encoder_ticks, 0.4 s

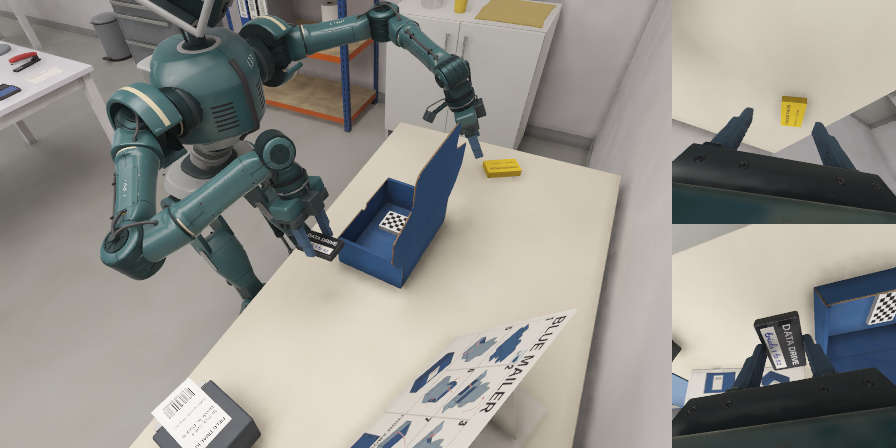R joints 73 47 -59 114 -112 102 -122, 481 -206 145, 34 -1 -94, 0 100 -1, 51. L joints 101 42 -105 78 77 -72 64, 626 308 113, 38 18 -91, -42 91 0, 83. Torso joints 362. Base. Camera 849 -643 762, -42 57 -71, 84 54 -6
2884,2587,1373,3349,779,3207,657,51,3197,2528,852,2936,2927,1226,2773,83,362,0,0,2048

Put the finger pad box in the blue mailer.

2883,2587,1373,3350,779,3207,658,42,3137,2425,871,2636,2952,1254,2681,83,363,0,0,2048
